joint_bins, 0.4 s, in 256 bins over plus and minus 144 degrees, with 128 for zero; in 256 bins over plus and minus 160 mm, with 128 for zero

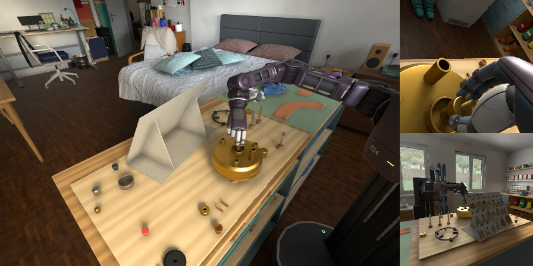R joints 102 45 -99 83 127 -65 -53, 528 -132 143, 0 0 -100, 12 99 0, 20, tips 13 24 104, 20 56 105, 5 56 105, -8 34 52, -17 33 48. Torso joints 624. Base. Camera 675 428 573, -1 -82 -58, -100 2 -1

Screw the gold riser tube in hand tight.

140 131 113 145 105 146 180 17 128 129 127 128 128 127 128 129 128 128 128 126 128 127 127 127 128 128 128
